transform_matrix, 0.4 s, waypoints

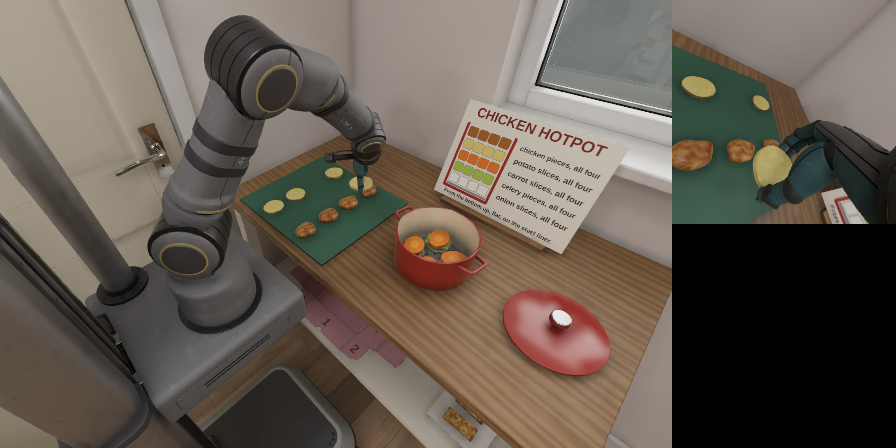R 495 58 122, 0 0 -100, 76 66 0, 50, tips 13 7 105, 18 69 105, 3 69 105. Base. Camera -33 -431 625, 49 56 -67, 72 -69 -4
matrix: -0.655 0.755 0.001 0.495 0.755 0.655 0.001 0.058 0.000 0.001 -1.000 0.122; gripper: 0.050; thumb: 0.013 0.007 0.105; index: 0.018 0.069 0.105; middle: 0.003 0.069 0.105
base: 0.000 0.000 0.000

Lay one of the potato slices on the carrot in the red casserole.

matrix: -0.339 0.941 0.003 0.487 0.941 0.339 0.001 -0.119 0.000 0.003 -1.000 0.146; gripper: 0.035; thumb: 0.013 0.013 0.105; index: 0.018 0.066 0.105; middle: 0.003 0.066 0.105
